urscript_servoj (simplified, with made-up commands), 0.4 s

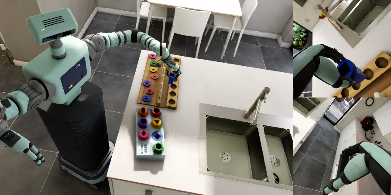R joints -18 106 70 92 148 -127 60, 314 -465 503, 0 0 -100, 100 0 0, 81, tips 13 -10 103, 18 89 104, 3 90 105. L joints 34 72 -18 108 83 -100 81, 493 396 201, 0 1 -100, -95 -31 0, 42, tips 13 -11 105, 20 -65 105, 5 -66 105. Torso joints 356. Base. Camera 728 -578 1160, -24 59 -77, 89 46 8
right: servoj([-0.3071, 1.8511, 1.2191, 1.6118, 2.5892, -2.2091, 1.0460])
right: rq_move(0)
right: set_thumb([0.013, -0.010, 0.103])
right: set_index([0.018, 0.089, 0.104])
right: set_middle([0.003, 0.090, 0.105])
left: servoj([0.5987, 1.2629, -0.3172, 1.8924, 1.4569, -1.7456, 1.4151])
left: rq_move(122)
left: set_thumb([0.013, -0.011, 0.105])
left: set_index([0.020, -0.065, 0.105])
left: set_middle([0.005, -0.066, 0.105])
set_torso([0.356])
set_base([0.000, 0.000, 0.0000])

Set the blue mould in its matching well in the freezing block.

right: servoj([-0.3064, 1.8514, 1.2209, 1.6098, 2.5919, -2.2125, 1.0475])
left: servoj([0.8253, 1.0822, -0.4598, 1.9037, 1.4873, -1.8909, 1.4799])
left: rq_move(170)
left: set_thumb([0.013, -0.025, 0.103])
left: set_index([0.019, -0.057, 0.104])
left: set_middle([0.005, -0.058, 0.103])
set_base([0.000, 0.000, -0.0003])
